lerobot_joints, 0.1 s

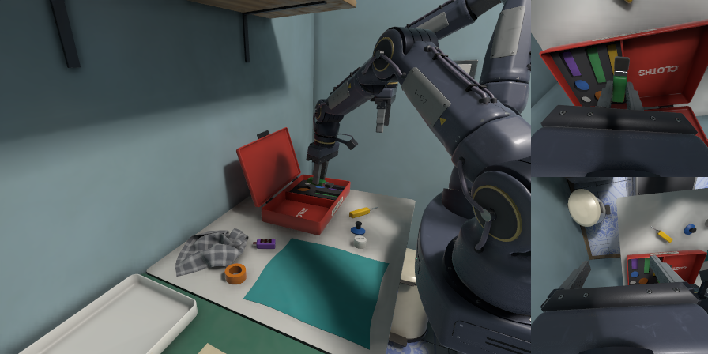R joints 18 -1 -5 109 -20 65 -16, 329 -395 249, 0 0 -100, 0 100 0, 110. L joints -54 76 -19 57 0 57 32, 485 -223 96, 13 -3 -99, 24 97 0, 23. Torso joints 536. Base. Camera 190 631 451, 47 -81 -36, -87 -49 -4
{"right_j1.pos": 18.5, "right_j2.pos": -0.8, "right_j3.pos": -5.0, "right_j4.pos": 109.0, "right_j5.pos": -20.4, "right_j6.pos": 65.0, "right_j7.pos": -15.9, "right_grip.pos": 100, "left_j1.pos": -54.1, "left_j2.pos": 75.7, "left_j3.pos": -18.7, "left_j4.pos": 56.7, "left_j5.pos": 0.5, "left_j6.pos": 56.7, "left_j7.pos": 32.2, "left_grip.pos": 21, "t1.pos": 536.5, "forward.pos": 0.0, "left.pos": 0.0, "turn_left.pos": 0.0}

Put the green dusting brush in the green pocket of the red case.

{"right_j1.pos": 18.4, "right_j2.pos": -0.8, "right_j3.pos": -5.0, "right_j4.pos": 109.0, "right_j5.pos": -20.4, "right_j6.pos": 65.0, "right_j7.pos": -15.9, "right_grip.pos": 100, "left_j1.pos": -55.9, "left_j2.pos": 80.7, "left_j3.pos": -20.5, "left_j4.pos": 48.0, "left_j5.pos": 2.6, "left_j6.pos": 61.6, "left_j7.pos": 42.9, "left_grip.pos": 0, "t1.pos": 536.5, "forward.pos": 0.0, "left.pos": -0.1, "turn_left.pos": 0.0}
